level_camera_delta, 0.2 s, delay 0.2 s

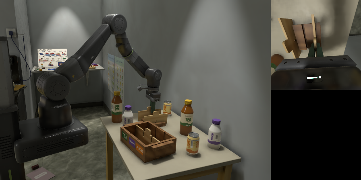R 113 459 1258, 0 100 0, -37 0 93, 5. Base. Camera 525, 1 25 97, 100 -2 0

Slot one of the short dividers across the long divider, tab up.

R501442498500499500495
